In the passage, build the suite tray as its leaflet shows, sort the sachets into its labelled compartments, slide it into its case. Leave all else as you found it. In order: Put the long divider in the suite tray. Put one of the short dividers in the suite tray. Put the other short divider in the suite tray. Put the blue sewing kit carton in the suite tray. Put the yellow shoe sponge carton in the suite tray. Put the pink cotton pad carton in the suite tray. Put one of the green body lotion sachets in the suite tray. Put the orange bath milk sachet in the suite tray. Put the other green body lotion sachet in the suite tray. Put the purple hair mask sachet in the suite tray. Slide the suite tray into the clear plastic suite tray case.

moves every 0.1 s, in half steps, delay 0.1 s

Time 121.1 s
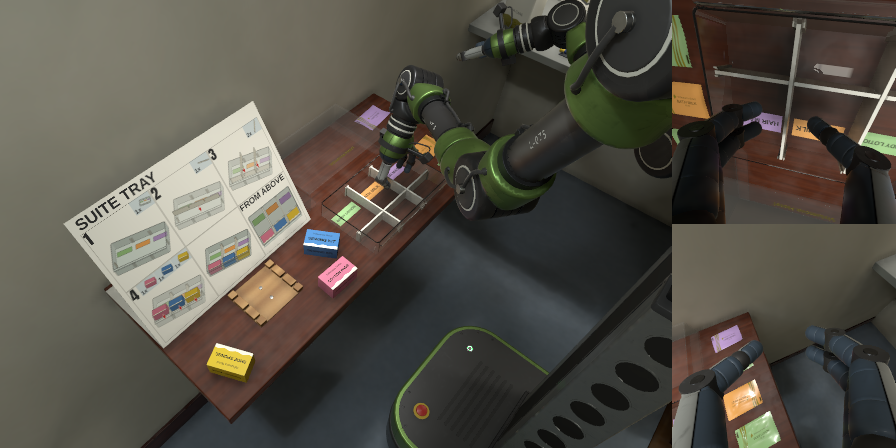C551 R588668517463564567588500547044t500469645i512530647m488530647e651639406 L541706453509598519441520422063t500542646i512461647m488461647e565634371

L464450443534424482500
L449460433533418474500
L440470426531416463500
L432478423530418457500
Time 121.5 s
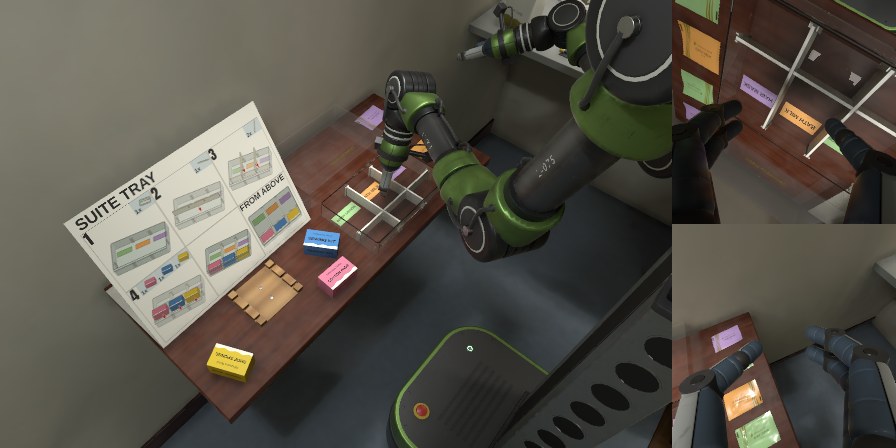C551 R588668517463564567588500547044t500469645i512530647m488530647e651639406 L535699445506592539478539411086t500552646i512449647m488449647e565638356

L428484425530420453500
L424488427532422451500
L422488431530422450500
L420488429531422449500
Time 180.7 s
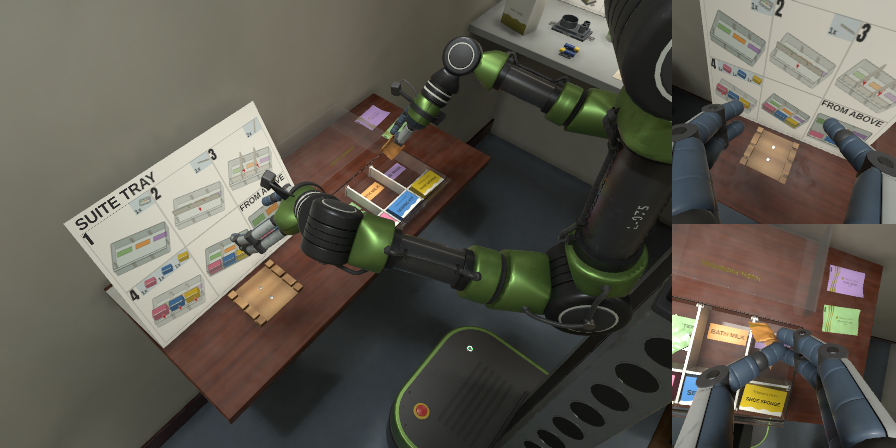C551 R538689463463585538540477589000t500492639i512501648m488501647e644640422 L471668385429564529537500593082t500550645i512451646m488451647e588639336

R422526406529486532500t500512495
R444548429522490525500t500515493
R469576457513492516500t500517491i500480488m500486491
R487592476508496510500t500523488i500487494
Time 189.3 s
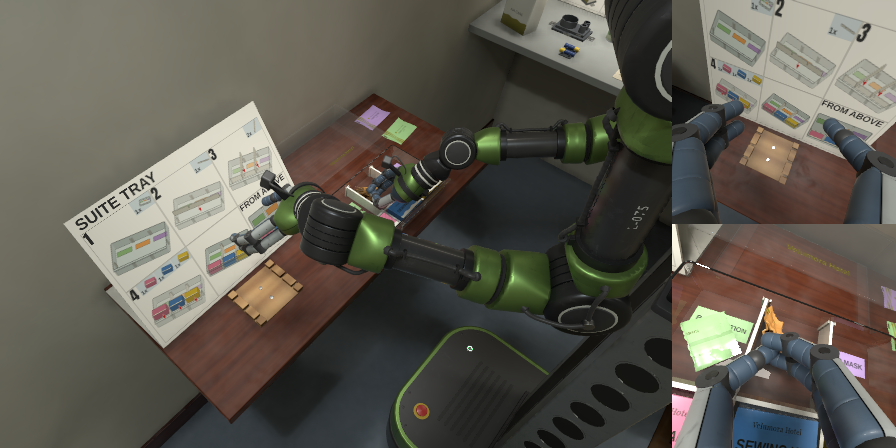C551 R530712446445568548538469587000t500488642i512487639m488490642e648640421 L470668385429564529537500593082t500550645i512451646m488451647e588639336

R519500515
R519500515
R515500510
hold
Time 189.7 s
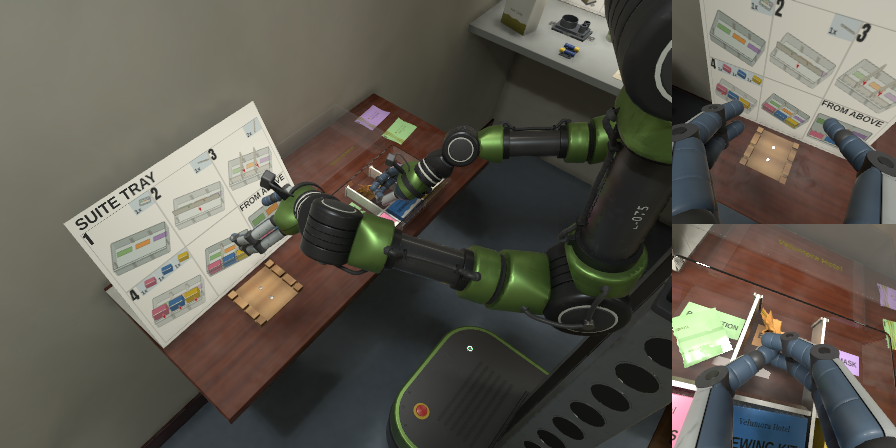C551 R532712448445568548538469587000t500488642i512487639m488490642e649640420 L470668385429564529537500593082t500550645i512451646m488451647e588639336

hold
hold
hold
hold
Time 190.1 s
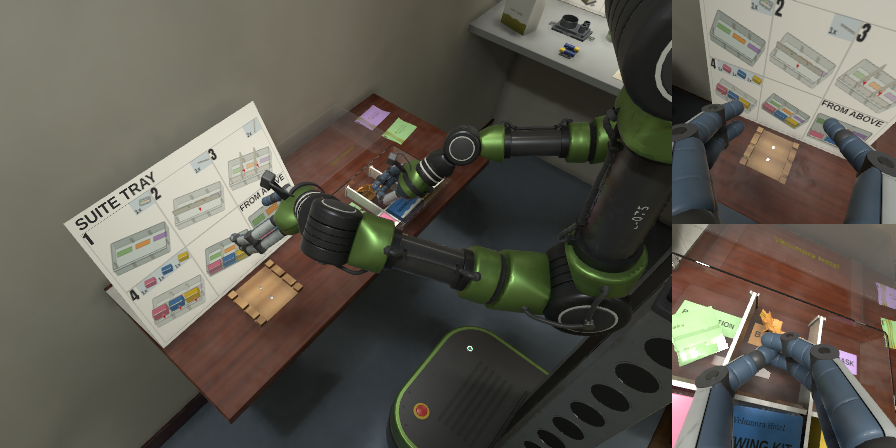C551 R532712448445568548538469587000t500488642i512487639m488490642e650640420 L470668385429564529537500593082t500550645i512451646m488451647e588639336

hold
hold
hold
hold
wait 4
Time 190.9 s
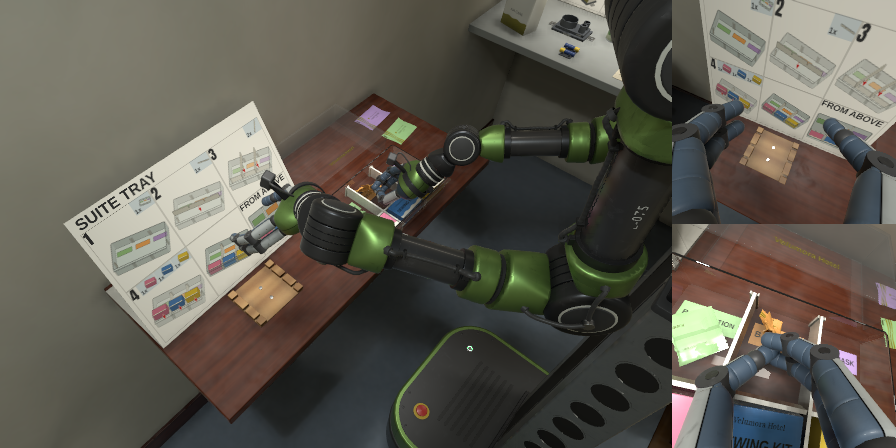C551 R532712448445568548538469587000t500488642i512487639m488490642e650640420 L470668385429564529537500593082t500550645i512451646m488451647e588639336

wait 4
Rt500518491i500493496
R503500500t500512495i500502500m500499498
Rt500501500i500516504m500516503
R503496500t500493503i500530507m500526505
R503474500t500491503i500530507
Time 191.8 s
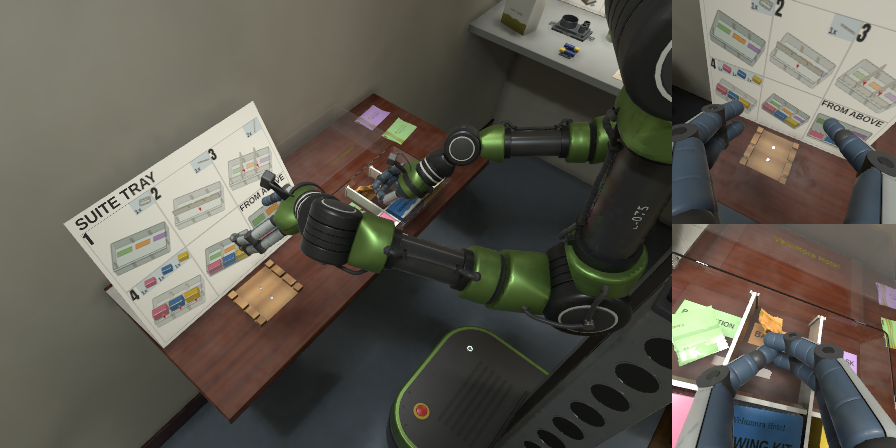C551 R533712448445568548538469587000t500488642i512496641m488500643e650640420 L470668385429564529537500593082t500550645i512451646m488451647e588639336

R502448501i500527506m500519503
R506422512i500511502
R514408529496502502500t500499501
R527412566495504504500
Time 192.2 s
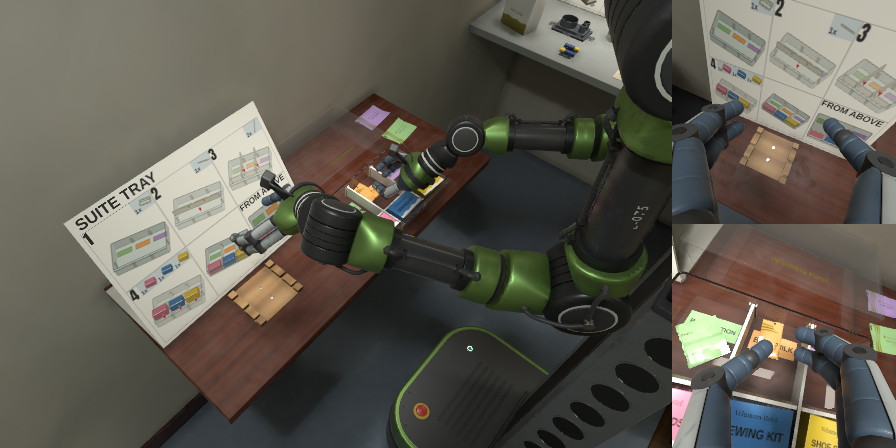C551 R533702450445568548538469587023t500480645i512520647m488518646e653640420 L470668385429564529537500593082t500550645i512451646m488451647e588639336

R540424604493506507500i500499500
R551446636491508509500
R559466656490508510500
R561488665490510510500
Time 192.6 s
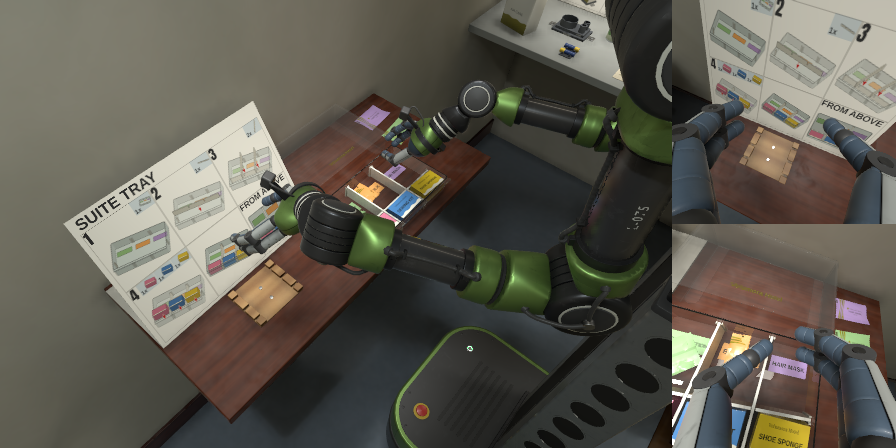C551 R540693468444569546542476587022t500480646i512519647m488519646e654640417 L470668385429564529537500593082t500550645i512451646m488451647e588639336

R563506668490510510500
R563526664489510509500
R561542660490508510500
R555562641491508509500
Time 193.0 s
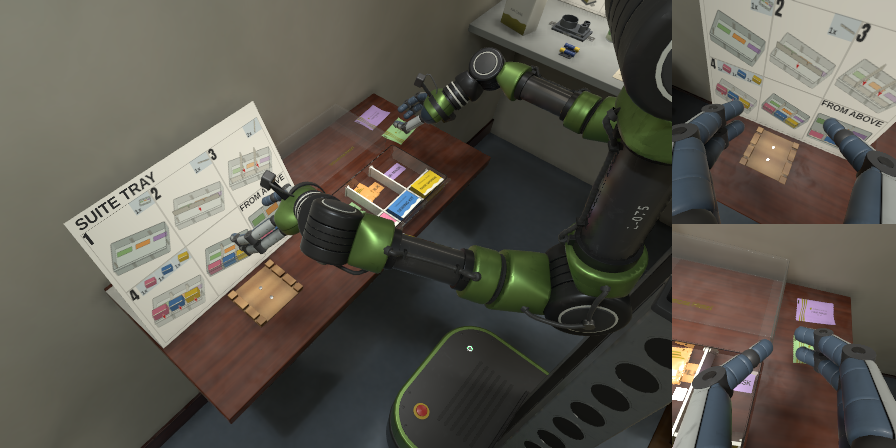C551 R549695494442568545547483587022t500480646i512519647m488519646e646640421 L470668385429564529537500593082t500550645i512451646m488451647e588639336

R547574618493508507500
R533574582
R522564549496504502500
R512542521
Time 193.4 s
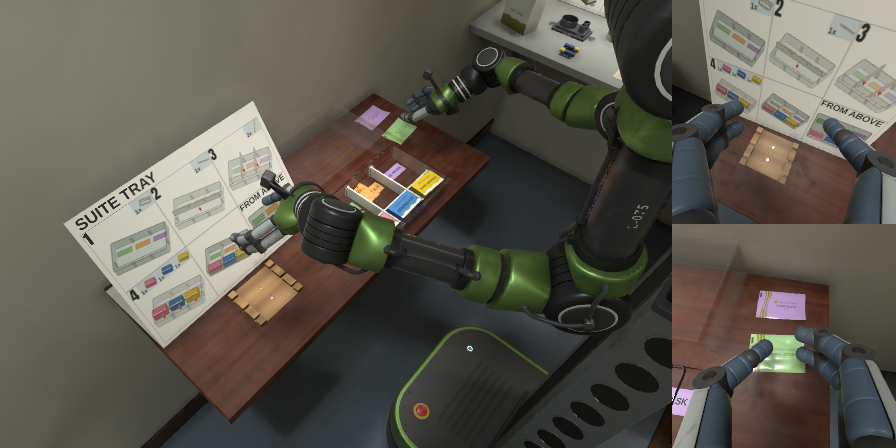C551 R555707509441568544550488586022t500480646i512519647m488519646e640639430 L470668386429564529537500593082t500550645i512451646m488451647e588639336

hold
hold
hold
hold
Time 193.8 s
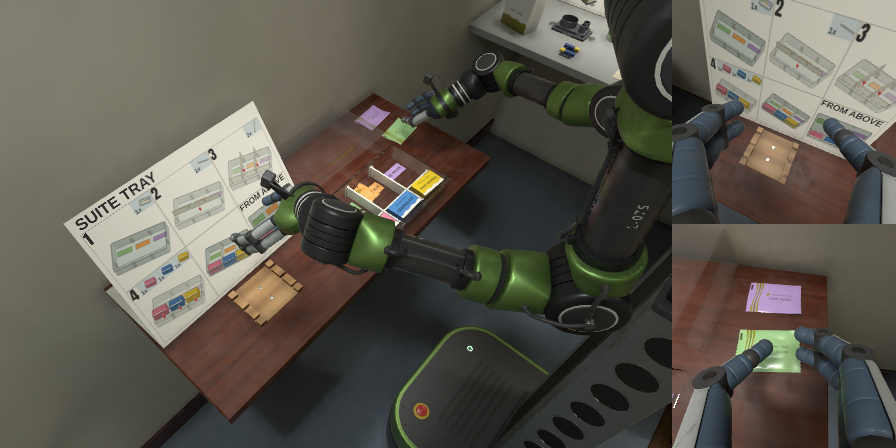C551 R555710510441568544551489585022t500480646i512519647m488519646e639639432 L471668385429564529537500593082t500550645i512451646m488451647e588639336

R491514509501496498500t500496500i500504500m500504501
R484530516501494498500t500488500i500512500m500512501
R484546516
R490550510500496500500
R498538503
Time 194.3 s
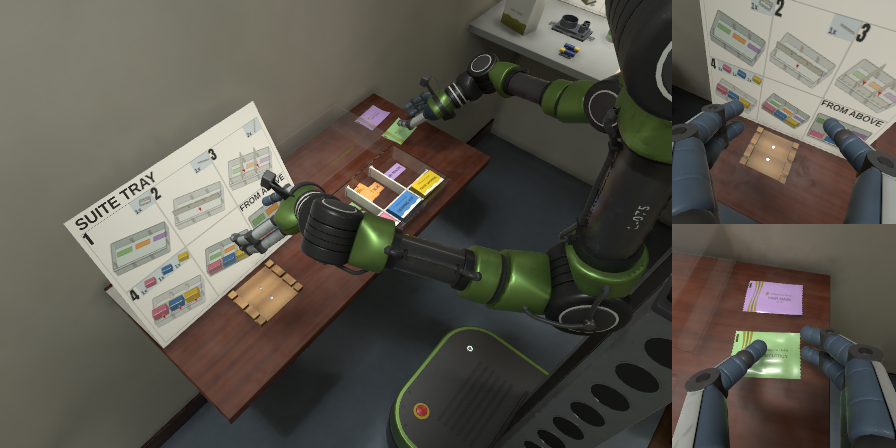C551 R553714512441568543549488587042t500470646i512529647m488529647e636638438 L471668385429564529537500593082t500550645i512451646m488451647e588639336

hold
hold
hold
hold
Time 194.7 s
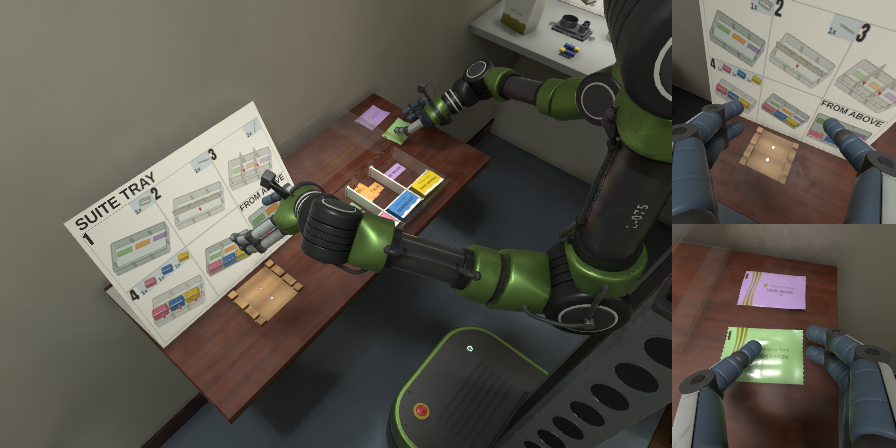C551 R553718513440568542548488587046t500468646i512531647m488531647e635638439 L471668385429564529537500593082t500550645i512451646m488451647e588639336

hold
R501504498501498498500t500505500i500496500m500495500
Rt500506500i500495500m500494500
R501506498504496498500i500495500
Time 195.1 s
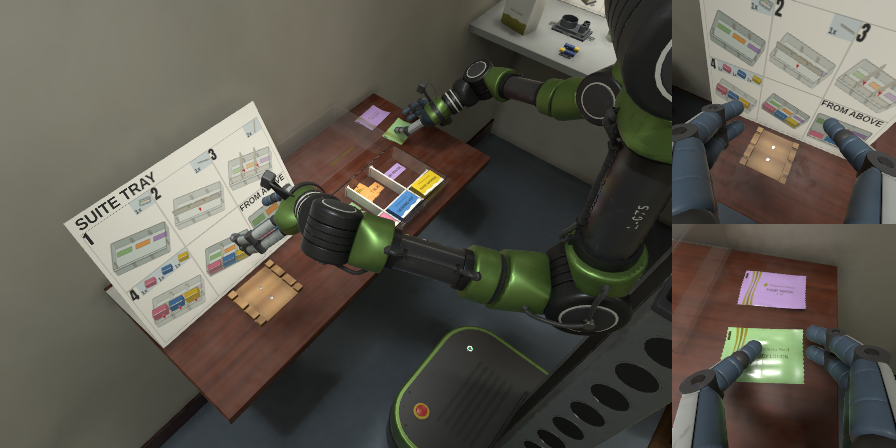C551 R553718513440568542548488587041t500471646i512529647m488530647e635637439 L471668385429564529537500593082t500550645i512451646m488451647e588639336

R500506497504494498500t500506500i500495500m500494500
R500504497504494498500t500506500i500495500m500493499
R500504497502494497500i500495500m500493499
R501504498503494495500t500506500i500495500m500493499
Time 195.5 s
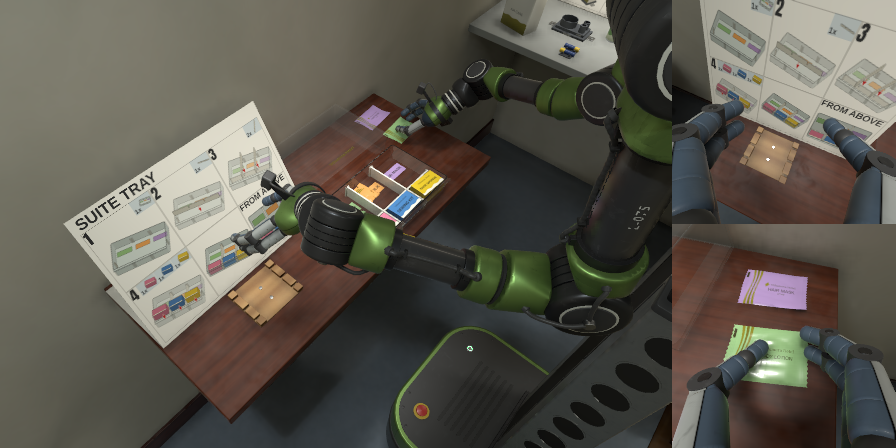C551 R553718513440568542545485588031t500477646i512523647m488527647e634637440 L471668385429564529537500593082t500550645i512451646m488451647e588639336

R502504497505494496500t500506500i500495500
R502504497506492495500t500506500i500495500m500494500
R503504500509492494500t500507499i500495500m500495500
R503504500510490492500t500506499i500495500m500495500
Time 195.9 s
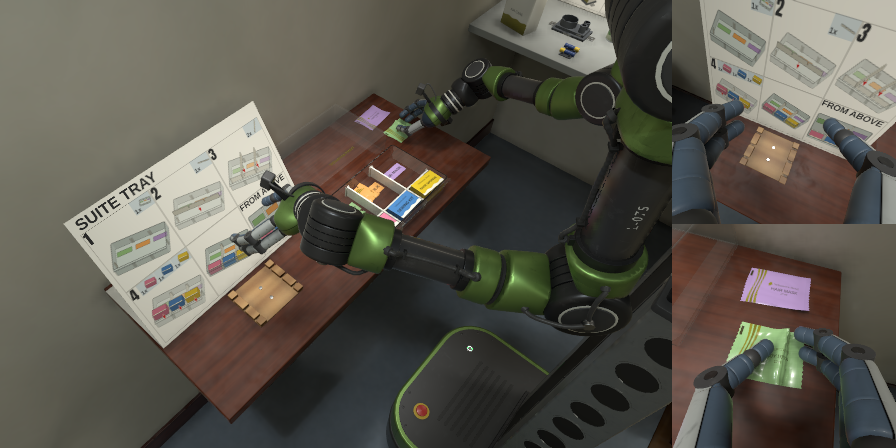C551 R553718512440568542541481589020t500482646i512517647m488521647e634637440 L470668385429564529537500593082t500550645i512451646m488451647e588639336

R501504498511486491500t500506500i500495500m500495500
R501504498516482487500t500505500i500495500m500495500
R500504497520476485500t500505500i500495500m500494500
R501504498524472483500t500505500i500495500m500494500
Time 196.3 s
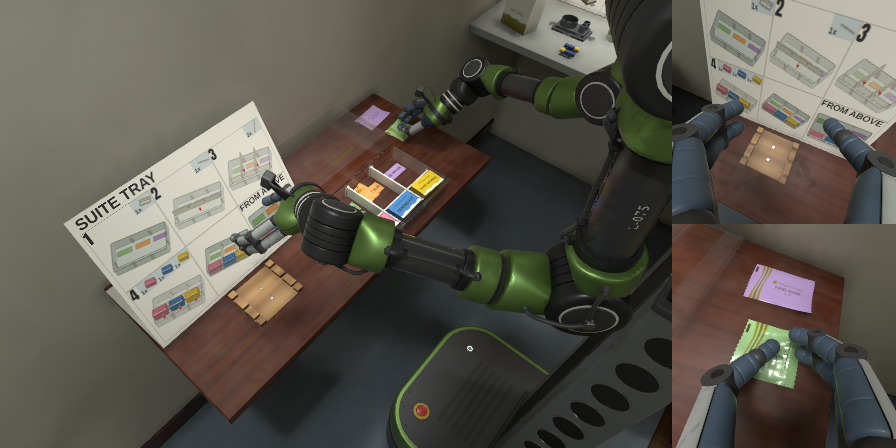C551 R553718512440568542532472591009t500488645i512512647m488517647e634637440 L470668385429564529537500593082t500550645i512451646m488451647e588639336

R503506500525472481500t500505500i500495500m500494500
R504506501519480487500t500505500i500495500m500494499
R504506501511488491500t500505500i500495500m500493499
Rt500505500i500494500m500493499
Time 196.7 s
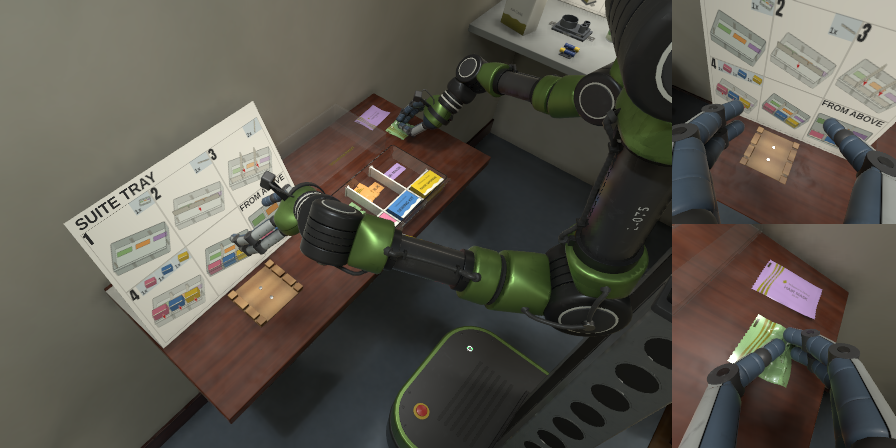C551 R553718512440568542519461590000t500494645i512507647m488513647e633637440 L470668385429564529537500593082t500550645i512451646m488451647e588639336

Rt500505500i500494499
Ri500494499m500493499
R503500500t500501499i500497499m500497499
R503484500t500512494i500489495m500489495
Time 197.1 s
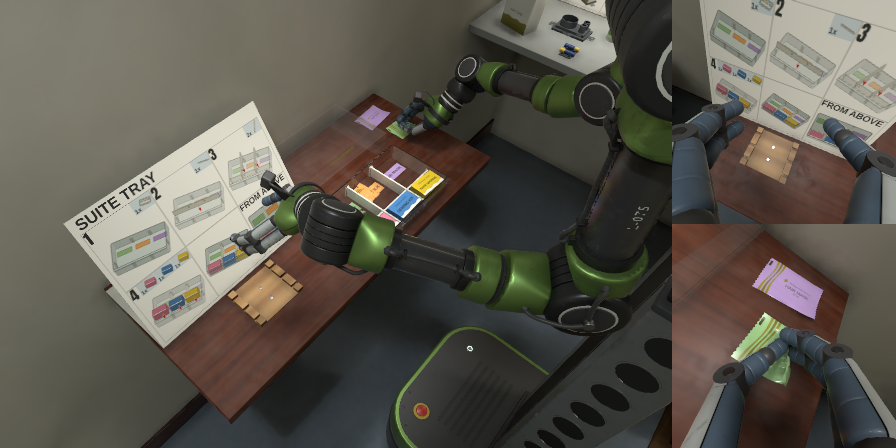C551 R553718512440568542517460590000t500495646i512504648m488511648e633637440 L470668385429564529537500593082t500550645i512451646m488451647e588639336

R503462500t500522487i500481490m500480491
R501428498t500529481i500476486m500475487
R500404497
R495394487
